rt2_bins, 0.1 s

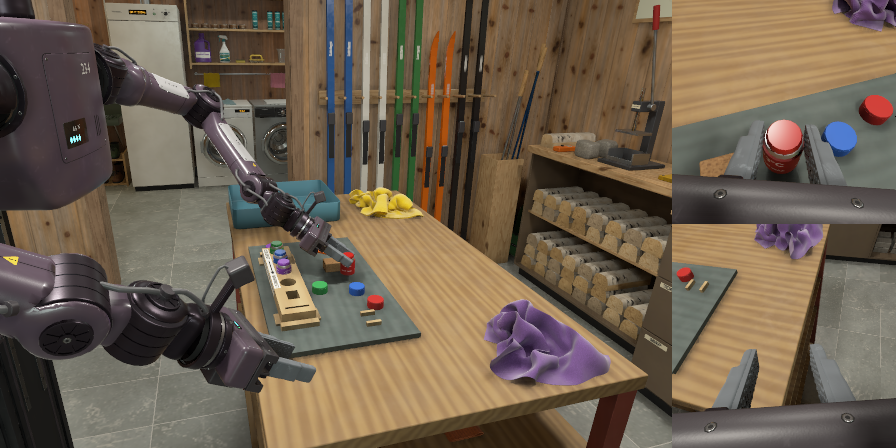R 485 -292 1033, 71 42 -57, 50 -86 -1, 45. L 602 233 932, 81 -15 -56, -18 -98 0, 35. Base. Camera 505 -786 1414, 6 93 -36, 100 -6 1

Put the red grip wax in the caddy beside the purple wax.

0 128 128 128 128 128 128 150 116 122 135 128 128 131 255 128 128 128
